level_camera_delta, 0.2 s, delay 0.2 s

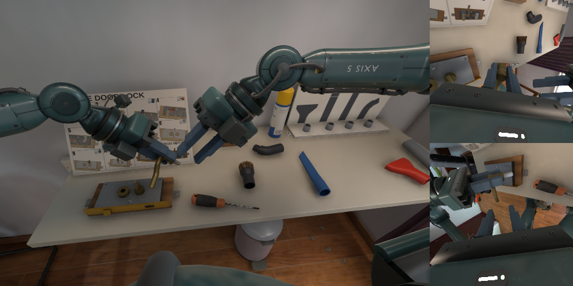R -45 249 255, -69 71 -18, 68 71 17, 32. L -111 307 299, 62 77 15, 78 -59 -23, 20. Base. Head -14 41. Camera 440, 0 66 75, 100 0 0

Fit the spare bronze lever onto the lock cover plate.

R500500500 L475500494531549522480
